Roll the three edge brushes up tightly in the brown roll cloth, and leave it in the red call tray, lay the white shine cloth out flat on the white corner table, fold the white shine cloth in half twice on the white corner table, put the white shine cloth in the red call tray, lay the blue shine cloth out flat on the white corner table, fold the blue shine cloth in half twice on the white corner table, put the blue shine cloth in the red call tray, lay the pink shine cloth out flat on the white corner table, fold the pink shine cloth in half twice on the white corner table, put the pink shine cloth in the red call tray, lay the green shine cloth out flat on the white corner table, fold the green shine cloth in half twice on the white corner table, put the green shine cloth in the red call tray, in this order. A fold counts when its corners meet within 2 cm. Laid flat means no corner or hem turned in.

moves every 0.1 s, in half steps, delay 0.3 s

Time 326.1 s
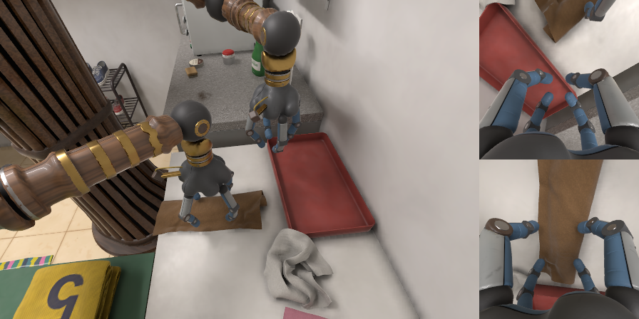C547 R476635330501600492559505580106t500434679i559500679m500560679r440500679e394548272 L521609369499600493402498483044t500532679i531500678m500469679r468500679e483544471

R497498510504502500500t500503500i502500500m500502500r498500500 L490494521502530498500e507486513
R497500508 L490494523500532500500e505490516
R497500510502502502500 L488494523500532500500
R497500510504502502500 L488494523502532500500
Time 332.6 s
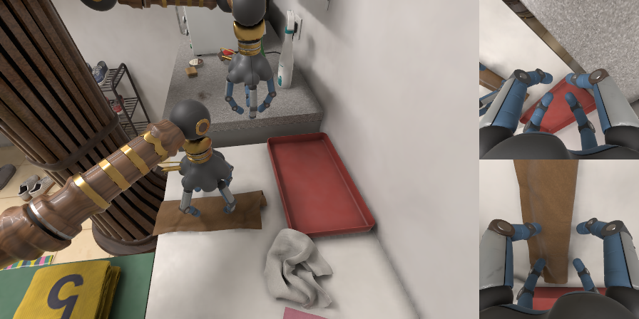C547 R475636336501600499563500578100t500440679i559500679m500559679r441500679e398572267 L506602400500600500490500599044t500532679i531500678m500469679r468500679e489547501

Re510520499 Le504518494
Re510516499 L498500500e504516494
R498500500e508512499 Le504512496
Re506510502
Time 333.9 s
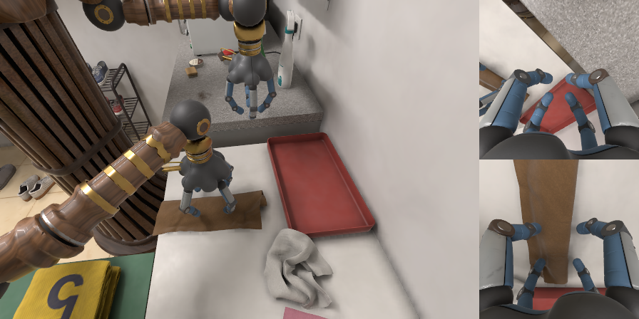C547 R475636336500600499563500578100t500440679i559500679m500559679r441500679e400578266 L506603400500600500490500600044t500532679i531500678m500469679r468500679e490553500

R498510500
R498510500502500500500
R498510500
R498510500
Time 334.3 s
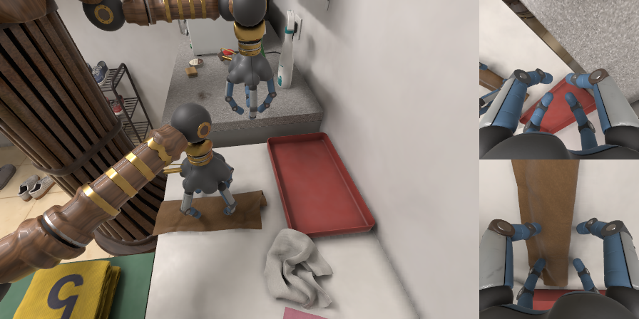C547 R475638336500600499563500578100t500440679i559500679m500559679r441500679e400580266 L506603400500600500490500600044t500532679i531500678m500469679r468500679e490553500

R498510500
R498510500
R498510500500502500500
R498506502
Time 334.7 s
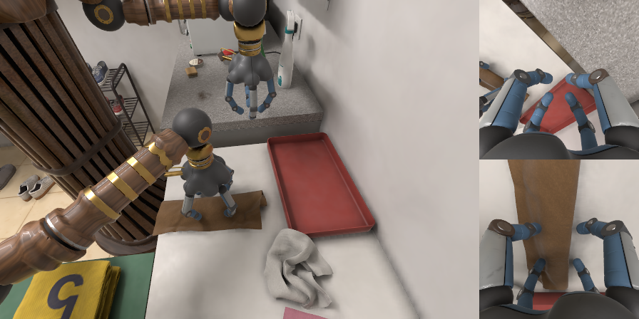C547 R475641336500600500563500578100t500440679i559500679m500559679r441500679e399581266 L506603400500600500490500600044t500532679i531500678m500469679r468500679e490553500

R498504502500500500500
R498504502
hold
R498502500
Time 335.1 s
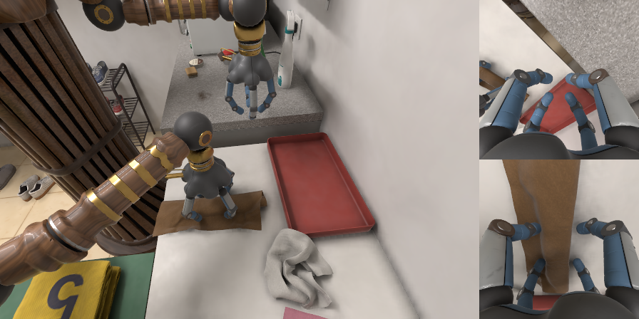C547 R475643336500600500563500577100t500440679i559500679m500559679r441500679e399582267 L506603400500600500490500600044t500532679i531500678m500469679r468500679e490553500

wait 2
Rt500503500i498500500m500497500r502500500
Rt500508500i492500500m500492500r508500500
Rt500512500i488500500m500488500r512500500
Rt500512500i488500500m500488500r512500500
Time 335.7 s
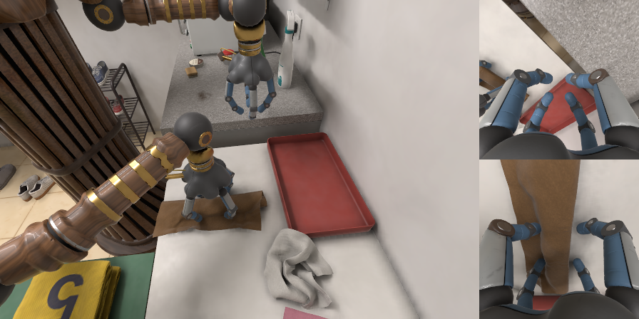C547 R475643336500600500563500578100t500440679i559500679m500559679r441500679e398583267 L506603400500600500490500600044t500532679i531500678m500469679r468500679e490553500

Rt500512500i488500500m500488500r512500500
Rt500512500i488500500m500488500r512500500
Rt500503499i496500499m500496499r504500499
Rt500507498i489499497m499490497r510501497
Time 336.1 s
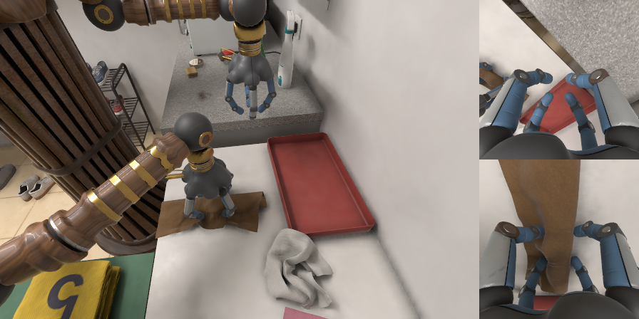C547 R475643336500600500563500578076t500452679i549500679m500548679r452500679e398582267 L506603400500600500490500600044t500532679i531500678m500469679r468500679e490553500

Rt500509497i487500496m500487496r513500496
Ri487500496m500487496
hold
Rt500505498i492498497m499492497r508502497
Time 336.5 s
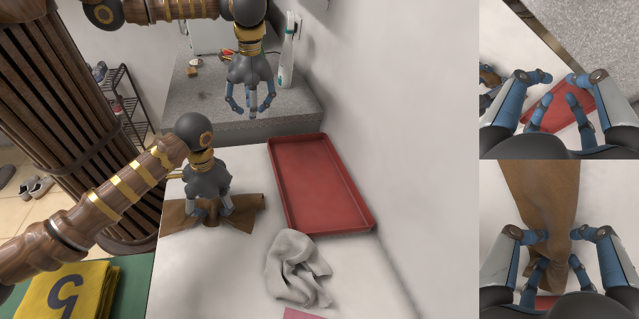C547 R475643336500600500563500578060t500460678i540500678m500539678r460500678e399583267 L506603400500600500490500600044t500532679i531500678m500469679r468500679e490553500

Rr507502498
hold
Rt500505499
hold
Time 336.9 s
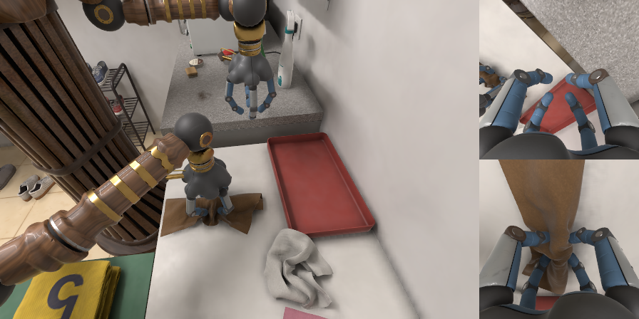C547 R475643336500600500563500578051t500464677i535502677m502534677r466498677e398583267 L506603400500600500490500600044t500532679i531500678m500469679r468500679e490553500

Rm498492498
Rt500506498i492498498r507502498
hold
Rt500505498i493497498
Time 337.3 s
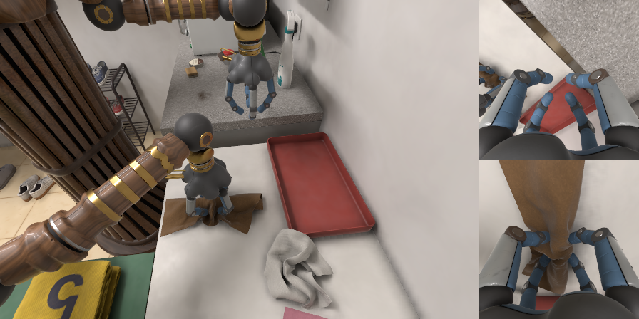C547 R475643336500600500563500578050t500464678i535502677m502534677r466498677e398583267 L506603400500600500490500600044t500532679i531500678m500469679r468500679e490553500

Rt500504499i494497499m498494498r505503498
Rt500503499i496497499m498496499r504503499
Ri497497499m498497499r502503499
Rt500502500i498497500r501503500
